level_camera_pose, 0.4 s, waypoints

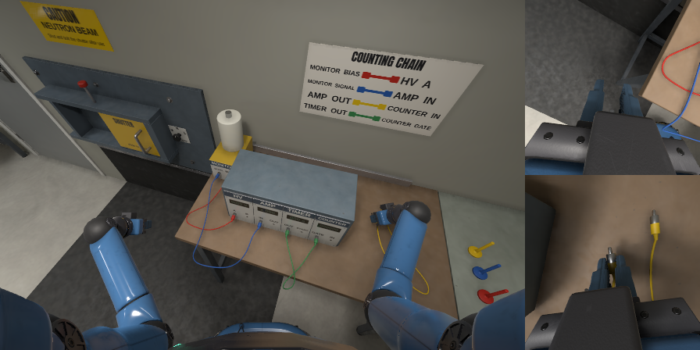R 441 825 428, -7 92 40, 98 0 17, 13. L -441 772 380, 0 86 50, 100 0 0, 26. Base. Head 0 52. Camera 876, -1 79 62, 100 1 0
R610706357493592540598500517013 L390693345500586550600500500026 B500500500 E500500

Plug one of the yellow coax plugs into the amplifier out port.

R601695341500594533600501495000
